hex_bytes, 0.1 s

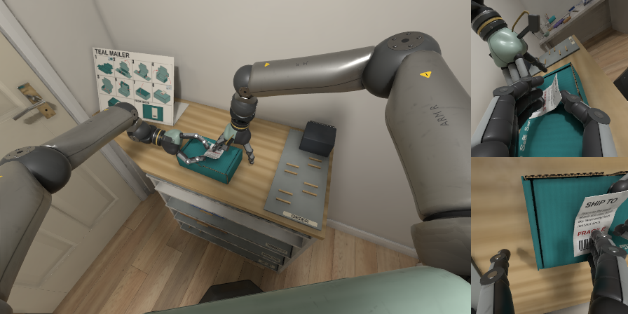R -6 540 474, -13 99 7, -90 -15 41, 126, tips 0 -76 145, 23 74 147, 0 74 146, -23 74 147. L -116 509 453, 95 28 -16, -31 63 -71, 25, tips 0 24 144, 23 -18 146, 0 -18 147, -23 -18 147. Base. Head -8 50. Camera 609, 0 77 64, 100 0 0

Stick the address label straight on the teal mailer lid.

80080080080080080012C80080080080080080080080080080080080083882C7F279E8076F7D538007F280E800800800800800800800800800800800800800800
